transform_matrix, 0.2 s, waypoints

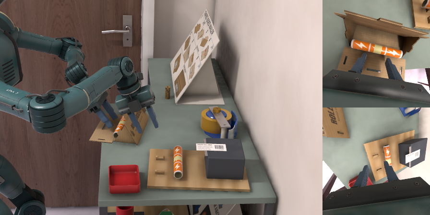R 545 -256 128, 39 -7 -92, 90 -19 39, 43. L 457 -22 32, 55 -20 -81, -34 -94 0, 55. Base. Camera 309 -1665 904, 17 88 -45, 98 -18 3
right matrix: 0.205 0.899 0.387 0.545 0.979 -0.191 -0.075 -0.256 0.007 0.394 -0.919 0.128; gripper: 0.043
left matrix: 0.762 -0.343 0.549 0.457 -0.276 -0.939 -0.204 -0.022 0.586 0.004 -0.810 0.032; gripper: 0.055
base: 0.000 0.000 0.000

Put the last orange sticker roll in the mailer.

right matrix: 0.158 0.926 0.343 0.617 0.987 -0.152 -0.046 -0.312 0.009 0.346 -0.938 0.097
left matrix: 0.762 -0.344 0.549 0.457 -0.276 -0.939 -0.205 -0.022 0.586 0.004 -0.810 0.032
